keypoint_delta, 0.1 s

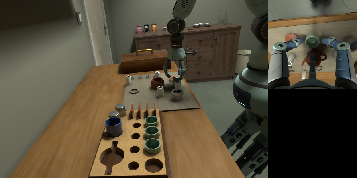R 189 363 925, -1 100 1, -59 0 -81, 62, tips 0 -39 147, 34 20 147, -33 19 147. Base. Camera 437, -4 41 91, 99 11 0

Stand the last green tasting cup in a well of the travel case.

R500503499503499505498499497i500499500m500500500 B500500500
